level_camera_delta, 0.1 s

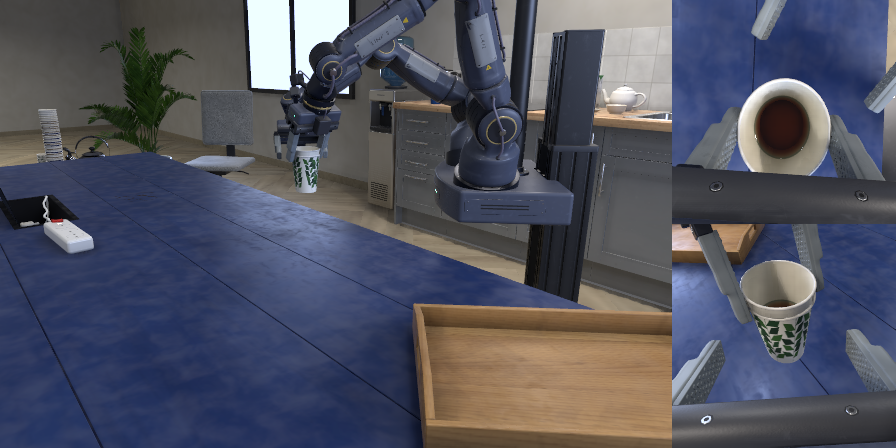R -84 206 1291, 13 42 -90, -99 0 -14, 100. L -73 198 1227, -25 90 36, 81 0 58, 68. Camera 1172, 0 29 96, 100 1 0

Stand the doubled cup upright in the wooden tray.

R503482544500515500500 L512500465500488500499
